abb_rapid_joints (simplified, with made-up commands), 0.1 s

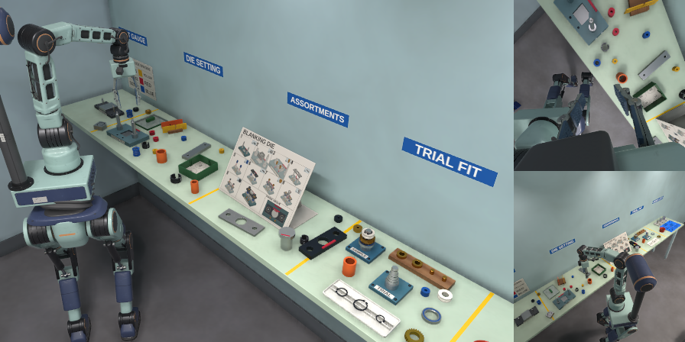R joints -3 -7 -47 112 -5 73 -55, 261 -262 293, -1 0 -100, 21 -98 0, 68. Torso joints 330. Base. Camera -1633 -466 1089, 83 -16 -53, -19 -98 0
MoveAbsJ [-2.8,-6.6,-47.3,111.9,-5.4,72.9,-54.5], v10, fine, tool0;
g_MoveTo 67.7;
Set_torso [329.7];
Set_base [0.0,0.0,0.0];

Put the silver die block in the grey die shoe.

MoveAbsJ [-6.3,-0.9,-44.3,111.5,-0.8,68.9,-56.6], v400, fine, tool0;
g_MoveTo 68.1;
